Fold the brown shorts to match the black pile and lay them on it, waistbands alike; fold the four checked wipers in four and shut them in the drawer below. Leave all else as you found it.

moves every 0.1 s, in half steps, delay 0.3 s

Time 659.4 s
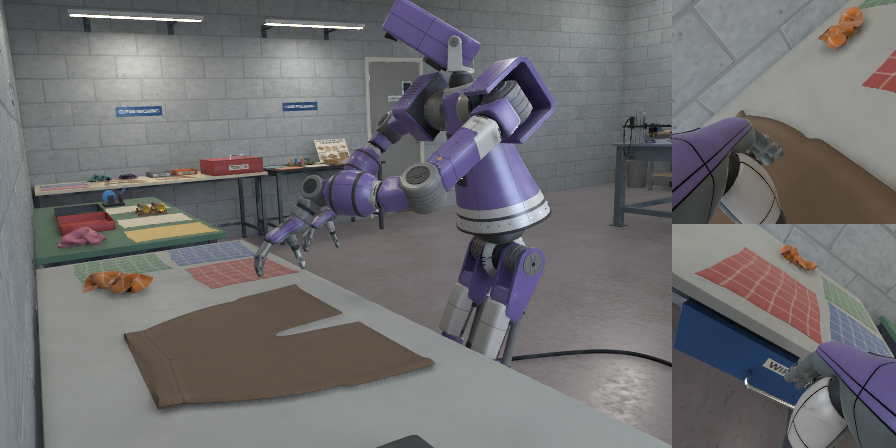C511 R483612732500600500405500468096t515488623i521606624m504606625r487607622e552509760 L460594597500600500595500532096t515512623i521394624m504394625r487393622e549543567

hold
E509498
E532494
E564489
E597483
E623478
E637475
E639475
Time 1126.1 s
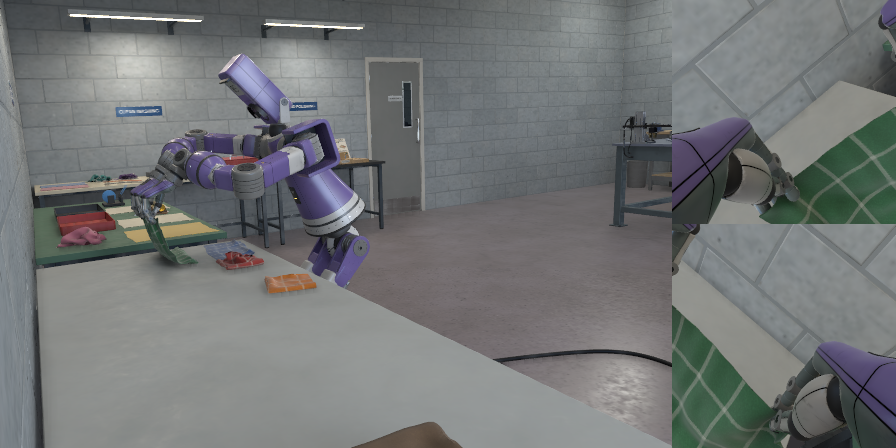C511 R321579741492600496420491440000t517543625i523551626m507548625r487547622e354516831 L345577697492600495592509537000t512442620i521454624m503451627r487453622e431544664

R498498499
L500500500
hold
hold
hold
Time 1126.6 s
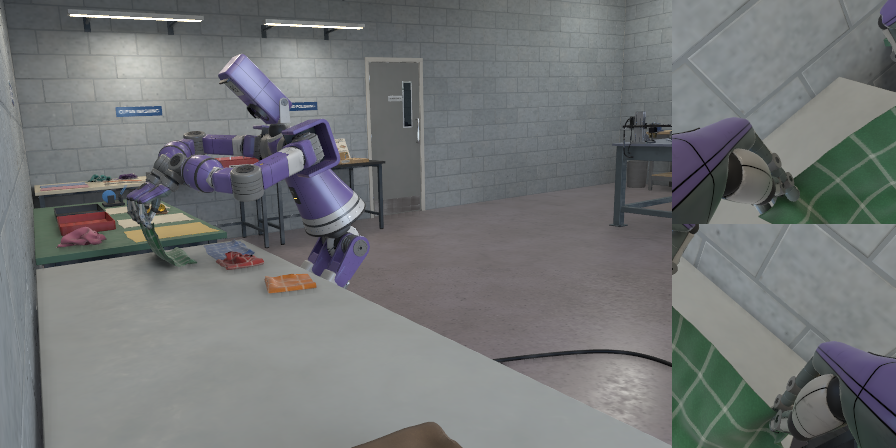C511 R319581740492600496420491440000t517543625i523551626m507548625r487547622e353517829 L343578696492600495593509537000t512442620i521454624m503451627r487453622e431544664

hold
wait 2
R498500499 L498500499
R493500496 L493500496
R486502492 L486500492
R479502488 L479500488
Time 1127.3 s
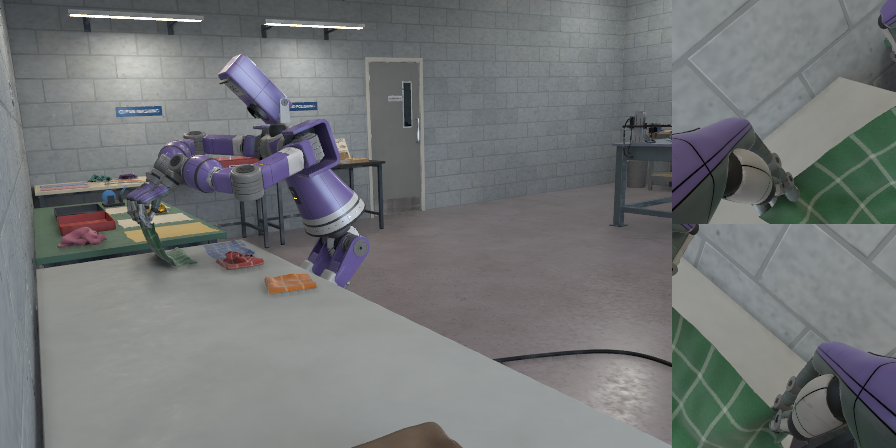C511 R319581740492600496420491440000t517543625i523551626m507548625r487547622e353517829 L342578696492600495593509537000t512442620i521454624m503451627r487453622e431544665

R474502486 L474502486
R470504484 L469504485
R468506483 L468504483502500501500
R470508484 L468506483
R470510484 L468510483
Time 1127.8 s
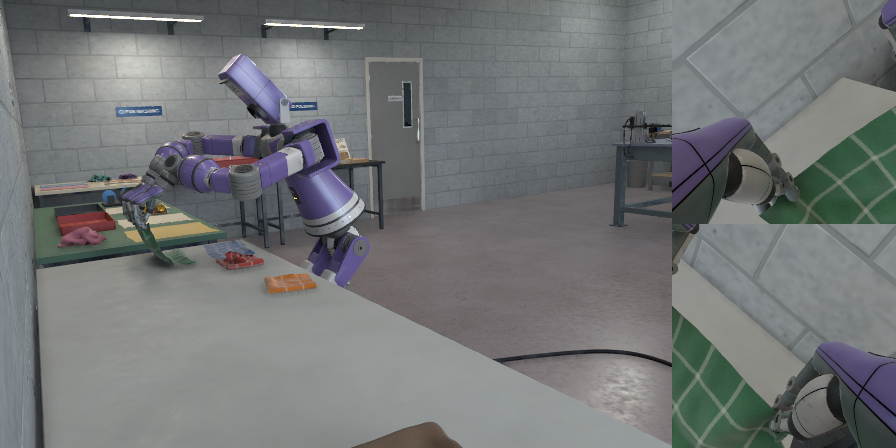C511 R313581737492600496420492440000t517543625i523551626m507548625r487547622e352518825 L337579693493600495593508537000t512442620i521454624m503451627r487453622e428544667

R472512485 L472514485
R474516486 L475516487
R481514489e497504480 L482514488
R486510492e500500484 L486510492e494496503
R493504496 L493504496
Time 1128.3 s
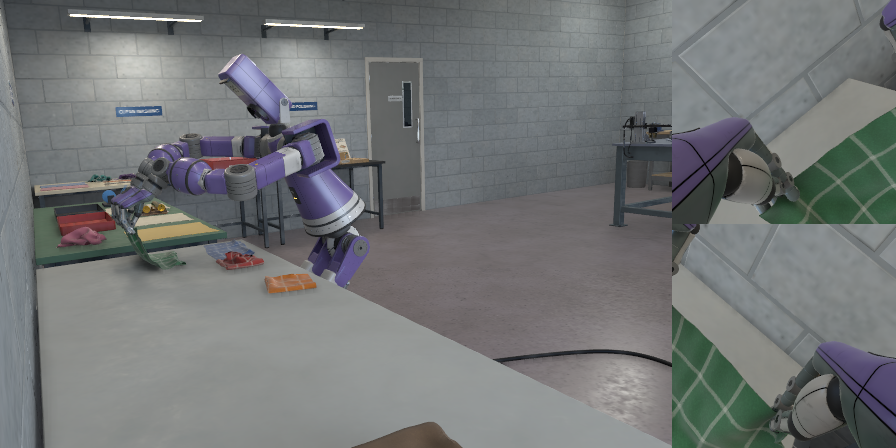C511 R305584732493600496420492440000t517543625i523551626m507548625r487547622e351520818 L329582689493600496593508537000t512442620i521454624m503451627r487453622e424545670

hold
R500502500
hold
hold
hold
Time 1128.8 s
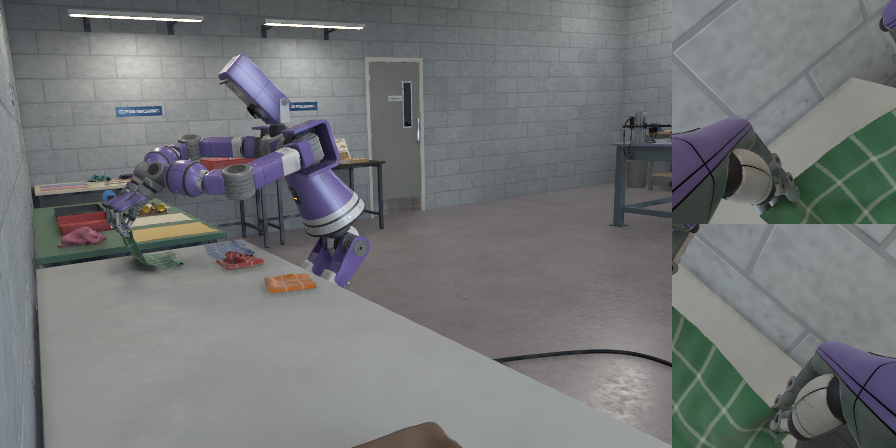C511 R303586731492600496420491440000t517543625i523551626m507548625r487547622e351520816 L326583687492600496593509537000t512442620i521454624m503451627r487453622e423544670

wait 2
R500506500498502504500 L502510501498500504500
R502512501496504507500 L504518502496498507500
R501520503494506511500 L508524507494496511500
R503520504492508511500 L510526510492496514500
R506518506490506515500 L517526511491498516500
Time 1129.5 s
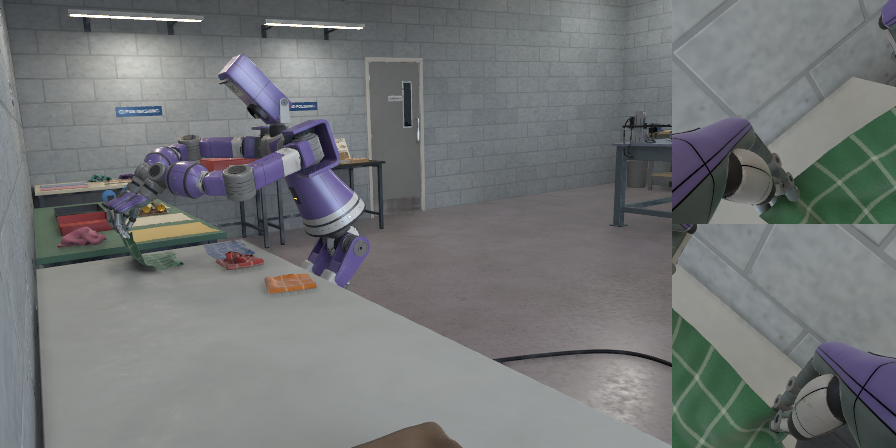C511 R303587731490599495420488441000t517543625i523551626m507548625r487547622e351522817 L327585687490599495592511538000t512442620i521454624m503451627r487453622e424546670

R511516508490504518500 L523518512490498518500
R523514512489502519500 L530512516489498519500
R533510518489500519500 L533510518489500519500
R539508521489500519500e509524537 L536512522490502518500
R540510522490500518500e510524533 L537512520490500518500
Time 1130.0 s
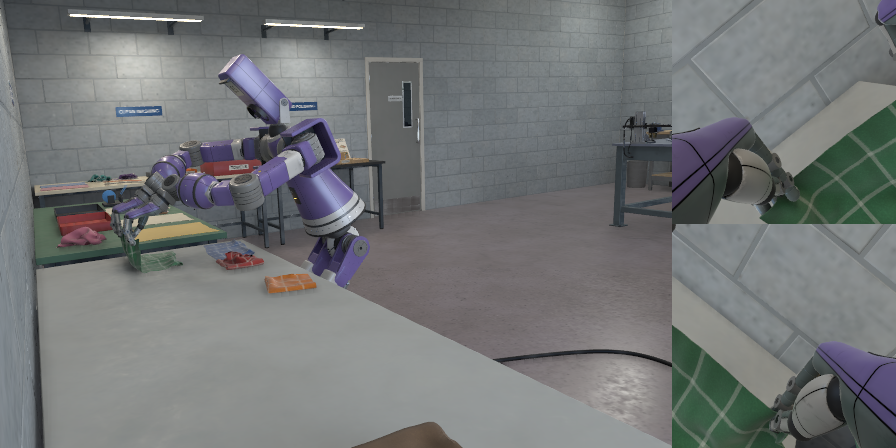C511 R305592733475596487420472447000t517543625i523551626m507548625r487547622e352529823 L331590690475596486588529538000t512442620i521454624m503452627r487453622e431553668

R538512518490500518500e511528531 L533512518490500518500
R534514516490500518500e511532526 L532514517490500518500
R532514517490500518500e513532523 L532514517490500518500e525522500
R532516517490500518500e512530520 L532516517490500518500t502513505i499498501m500494502r500498500e522522501
R532516517490500518500 L532516517490500518500t502516505i499495502m500491504r500496500
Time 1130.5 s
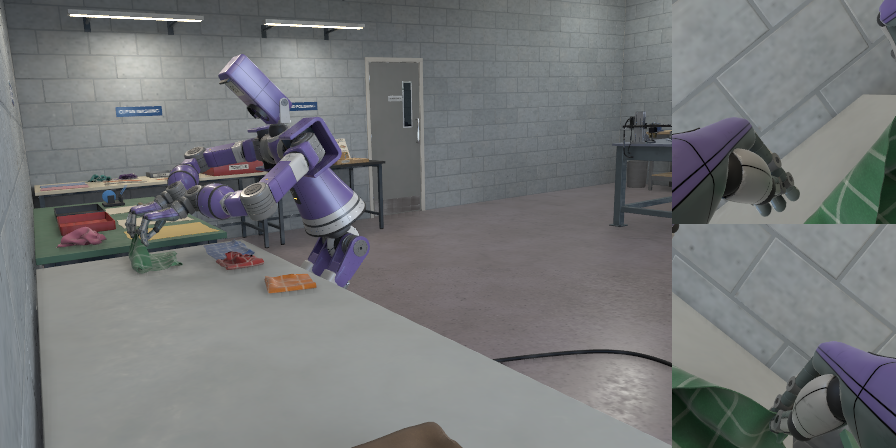C511 R314594738459588478427453451000t517543625i523551626m507548625r487547622e354536832 L340593695458588478581547534000t513441620i522454624m504457623r487453622e440561666

R532518517490500518500 L532518517490500518500r500497500
R530516516489500519500 L530514516490500518500i500499499m499490504
R532518517490500518500 L532518517490500518500t501510504i500501498
R530516516491500516500 L532516517491500516500t501513505i500498498m498489504
R530516516492500514500 L529518518493500512500t501510505i500499497e516518509
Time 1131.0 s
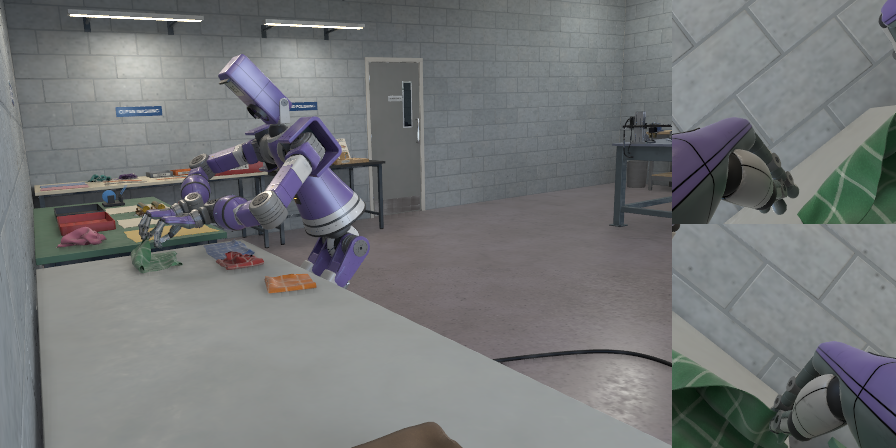C511 R323598742445578470436437456000t517542625i523551626m507548625r487547622e358545836 L348597700445578470572563529000t513444620i522451625m505460620r487449622e447568667

R530518516493500512500 L530518516493500512500t500511505i501497500e514516508
R528518515493500512500 L528520515493500512500t500511504i502498501
R531520515493500512500e508522498 L530520516493500512500t499514505i502497502m498491505
R528518515493500512500 L528520515493500512500
R526518514493500512500 L526520514494500511500t498515505i501497502
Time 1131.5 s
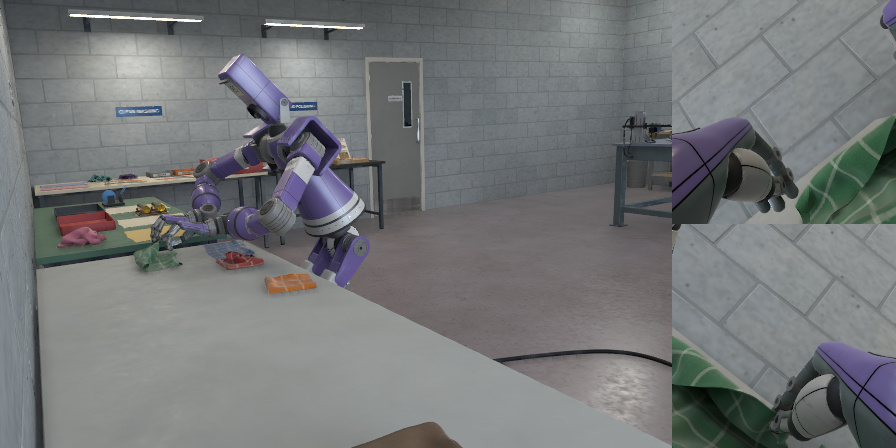C511 R331602746435568465445427460000t517542625i523550626m507548625r487547622e361552839 L356601704435567465563574524000t513442620i523452622m504457620r487449622e452574670

R525518513494500511500 L525518513494498511500i501497502
R519514511496500507500 L519514511495500509500t497515504i502497502
R514510508497500505500 L514510508496500507500t497515504
R507504504498500504500 Lm498491504
L502502501t496511503i501499501m498492504
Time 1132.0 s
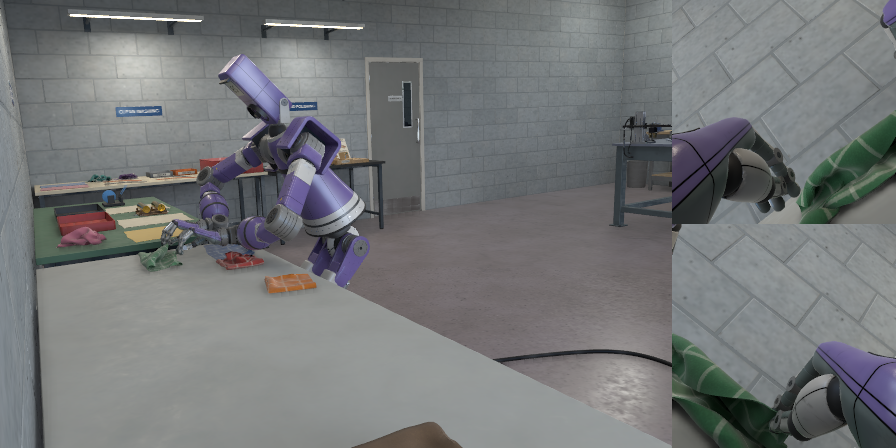C511 R337606750429559461452420465000t517542625i523550626m507548625r487547622e364558839 L363606708428558462555581520000t514443621i524452624m504456620r487449622e456579673

hold
Lt496510503i501499501m498493504
hold
Li501498500
Lt495510503i501498500
hold
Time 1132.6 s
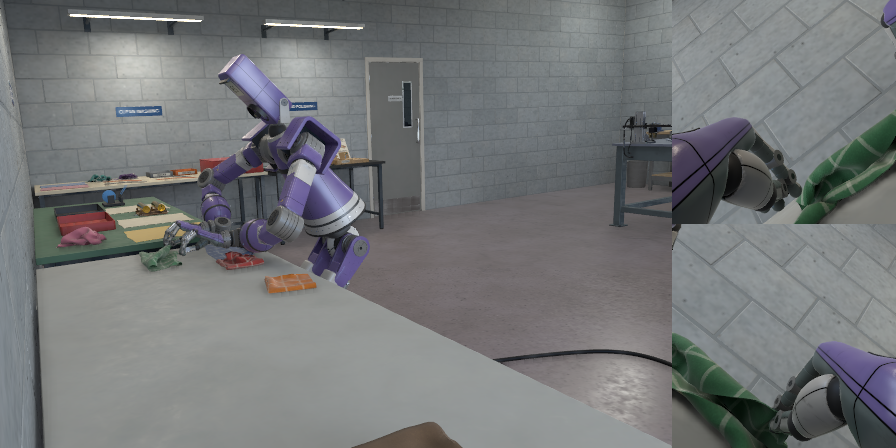C511 R338606750428558461454419465000t517542625i523550626m507548625r487547622e364559839 L364606708428557461554582520000t514444620i525452625m504456620r487449622e457579673

Li502498501m497493503
R496494498501500498500 L503498499503500499500t495511503i502498501r500499500
R492482493503498495500 L506494497507502499500t495514503i502497501m497491504r500498500
R487470491505498491500 L512490495512504500500t495519504i500491501m497486505r500497499
R482460488505496487500e486460508 L515486494516504500500t494515504i501493501m497489505r500497500
R481454485507496483500 L515484493519504499500t495517503i500492500m498488503r500492500
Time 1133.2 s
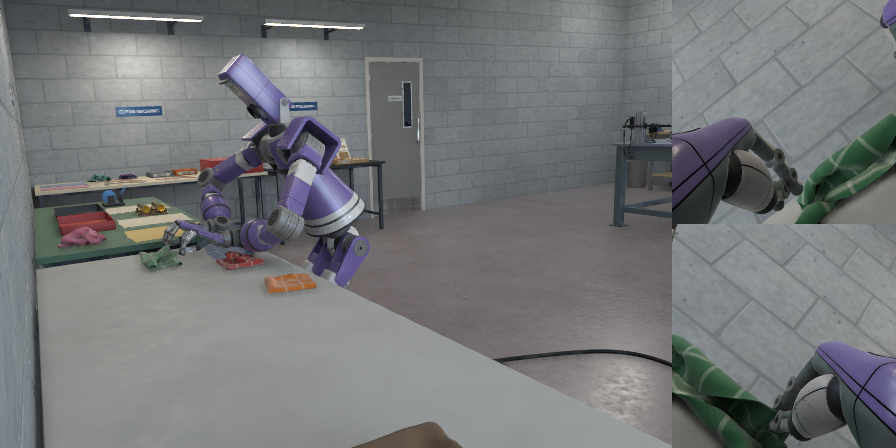C511 R337605750430559461452420464000t517542625i523550626m507548625r487547622e364557839 L365606708428558463554581521000t515446620i527450625m503455620r487448622e457579672

R482450483508496481500 L515482493521504500500t499506501i499498500m499495501r500496500e517480477
R484448484508496481500 L515482493521504500500t502507500i498495500m501493500r500495500
R485448485507496483500 L513482493521504500500t503502500i498498500m500497500
R488446484507494483500 L511482492521504500500t502506500i498495500m500494500r500495500
R493446485507494483500e491452504 L509482491522504501500t502503500i498498500m501498500
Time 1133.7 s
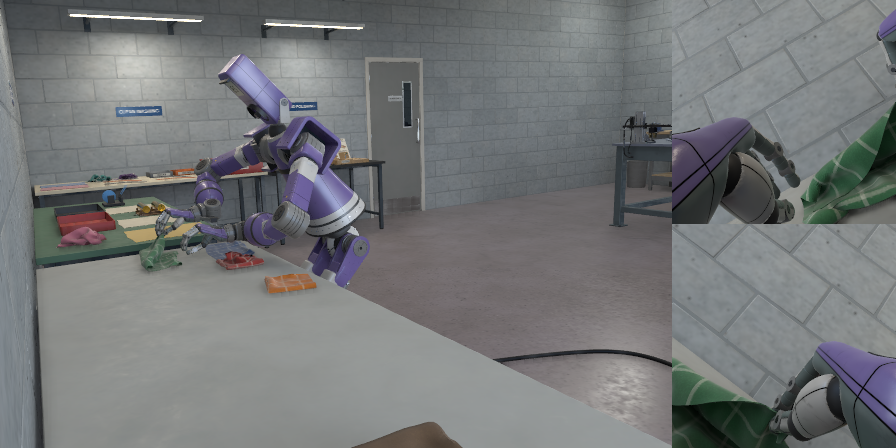C511 R333593746441572463442430458000t517542625i523551626m507548625r487547622e361546842 L369602706427564476556576533010t510466624i526441626m501440624r487441621e463574667

R499446486506496485500 L505482491522506501500t502505500i499495500m501495500r500494500
R501448485506498489500 L502484492525506500500t501502500i498497500m501498500r501497500
R503446486505498491500 L500482491525506500500t501505501i498495500m501496501r501495500
R505448487504498493500 L500484491525506500500t501503501i498497500m501498501r500498500
R506448485505498496500e491464491 L500482491527506501500t501505500i499495500m501496500r500495500
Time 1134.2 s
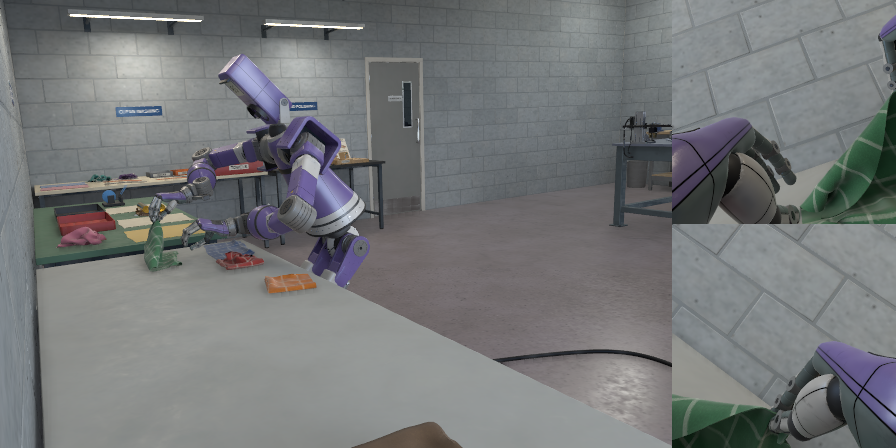C511 R332578742453581465435442451000t517543625i523551626m507548625r487547622e358535843 L371597705426567494558567546023t513472624i523435625m502433624r487434621e468569662

R507446483505498496500e491462484 L501482489528506499500t501501500i500499500m501499500r500499500
R505446482505498496500e493464485 L500484491528506499500t500505500i500496500m500496500r500495500
R507448483503498495500e494466485 L501486494527506501500t501502500i499499500m501499500r500499500
R507446483503498495500i496477488 L499484493527506501500t500505500i499495500m501495500r500495500
R506448485506498494500 L500486491526506498500t500501500i500499500m501499500r500499500
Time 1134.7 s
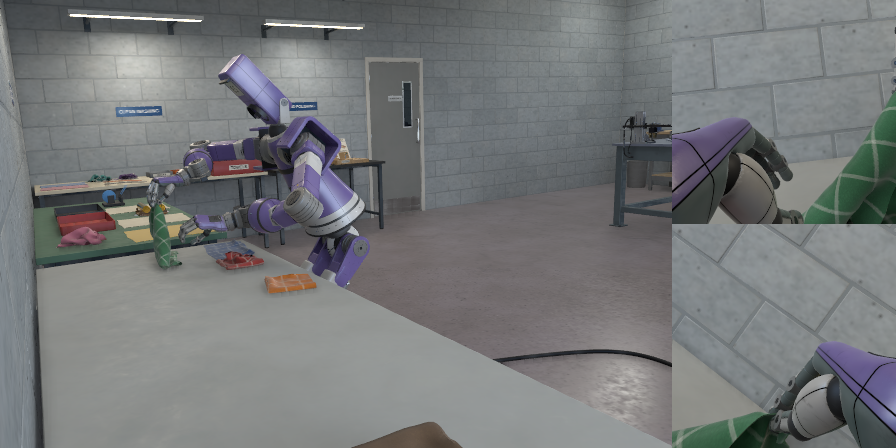C511 R334564738458585468433447448000t517543625i523551626m507548625r487547622e356526840 L371592703427566515561554558032t515477624i522430625m503429625r488429621e474563658

R504446484505498496500 L499486493526506498500t500505500i500495500m500495500r500495500
R503448486503498495500 L499486493528506499500t500501500i500499500m500499500r500499500e512478491
R504452489 L498488492528506499500t500505500i500495500m500495500r500495500e512478491
R506450489500498500500 L497490494530506500500t500501500i500499500m500499500r500499500e513482493
R506452489 L495490493531506501500t500505500i500495500m500495500r500495500
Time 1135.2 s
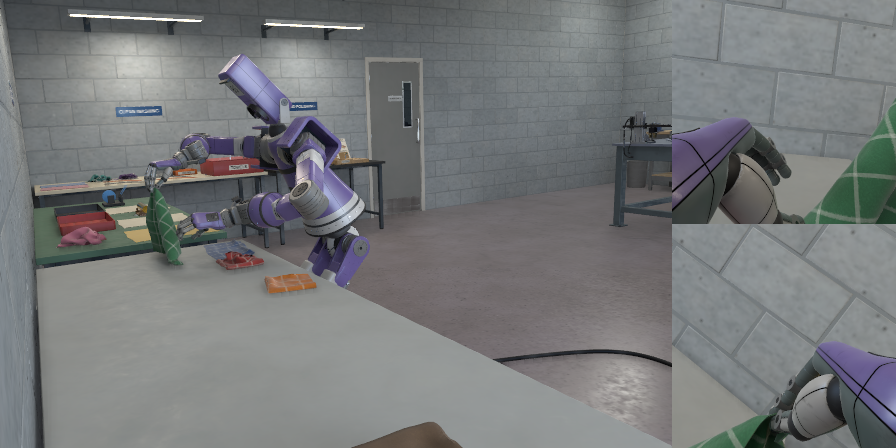C511 R335550733463588470431452445000t516543625i522551626m507548625r487547622e355517836 L371588702428560536565537567043t515482624i521424626m504424625r488424622e478557655

R506452489499498502500 L493490492532506499500t500501500i500499500m500499500r500499500
R505454491499498502500 L493492492530506498500t500505500i500495500m500495500r500495500
R505452491499498502500e504470493 L492494493530506500500t500501500i500499500m500499500r500499500
R505456491499498502500 L492494493530506500500t500505500i500495500m500496500r500495500e511508504
R504460493499498502500 L492494493525506500500t501502500i500499500m500499500r500499500e511514506
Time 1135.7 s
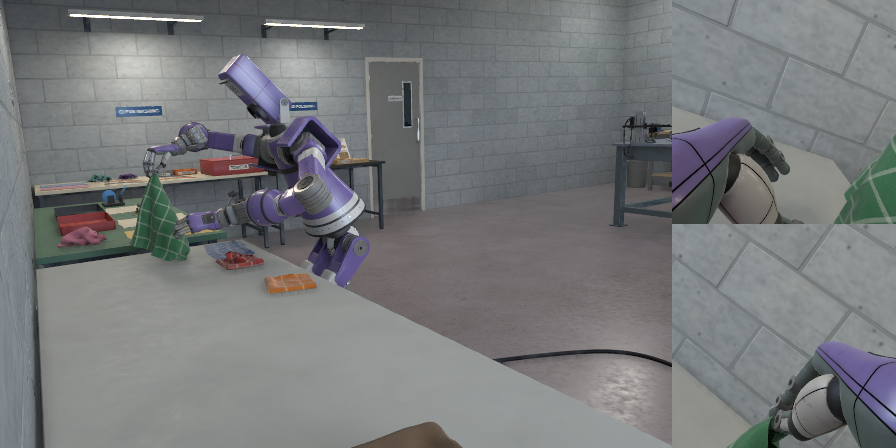C511 R337537731463587469433452444000t516543625i522551626m507548625r487547622e355510834 L369585701431547556569517571051t515486624i521420626m504420625r487419622e481553653

R503468495499498502500 L493496496521506500500t501504500i500496500m500497500r500497500e508514507
R504476497 L495498497516504500500r500498500
R501486498 L496498498511502501500t500502500i500498500m500498500
L498500499504500500500
L500500500
